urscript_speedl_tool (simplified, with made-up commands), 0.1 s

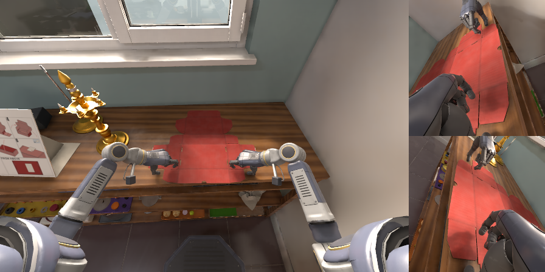R 164 623 320, -13 99 5, -93 -14 34, 36, tips 15 11 115, 16 80 113, 6 43 75, -10 40 66, -22 39 59. L -168 619 321, 12 99 5, -93 13 -34, 41, tips 15 -7 118, 16 -81 114, 6 -44 74, -10 -40 66, -22 -39 60. Base. Head 0 50. Camera 633, 0 77 64, 100 0 0

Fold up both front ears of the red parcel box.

right: speedl(in_tool([-0.004, 0.009, 0.007, 0.00, 0.00, 0.00]), a=5)
right: rq_move(175)
right: set_thumb([0.000, 0.000, 0.000])
right: set_index([0.003, -0.028, -0.022])
right: set_middle([0.000, 0.000, 0.000])
right: set_ring([0.000, 0.000, 0.000])
right: set_little([0.000, 0.000, 0.000])
left: speedl(in_tool([-0.004, -0.001, 0.003, 0.00, 0.00, 0.00]), a=5)
left: rq_move(169)
left: set_thumb([-0.005, 0.022, 0.015])
left: set_index([0.013, 0.039, -0.049])
left: set_middle([0.000, 0.000, 0.000])
left: set_ring([0.000, 0.000, 0.000])
left: set_little([0.000, 0.000, 0.000])
set_base([0.000, 0.000, 0.00])
set_head([0.00, 0.00])
